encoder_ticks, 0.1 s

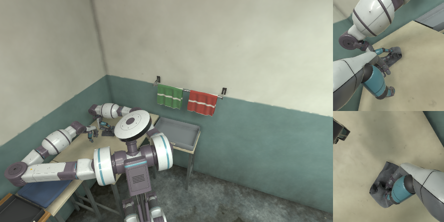R joints 126 -9 -96 51 91 -106 -10, 747 156 846, -29 -80 -53, 17 50 -85, 3, tips 23 44 154, 30 67 155, 6 66 154. L joints 140 85 -98 135 80 -60 26, 576 297 921, 0 0 -100, -89 46 0, 44, tips 22 -26 153, 30 -90 155, 6 -91 154. Torso joints 291. Base. Camera -735 39 2093, 77 -24 -59, -30 -95 1
3482,1942,952,2633,3086,844,1932,3,23,44,154,30,67,155,6,66,154,3646,3014,930,3584,2957,1368,2347,44,22,-26,153,30,-90,155,6,-91,154,291,0,0,2048

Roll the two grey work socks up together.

3484,1948,955,2643,3087,847,1936,0,24,69,144,29,51,148,6,59,150,3646,3014,930,3585,2957,1368,2347,44,21,-26,153,30,-91,155,6,-91,154,291,0,0,2048
